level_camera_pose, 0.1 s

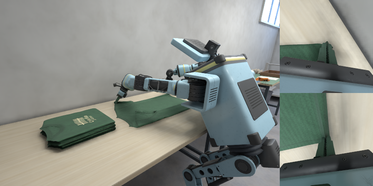R 295 454 1527, 0 100 2, -63 -1 78, 4. L -194 466 1278, -50 86 7, 12 -1 99, 4. Base. Camera 484, 1 29 96, 100 -2 0
R574614632500600502437499578004 L452617570450586507512499599004 B500500500

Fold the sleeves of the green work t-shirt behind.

R574614632500600501437499578002 L451618569450586506511500599003
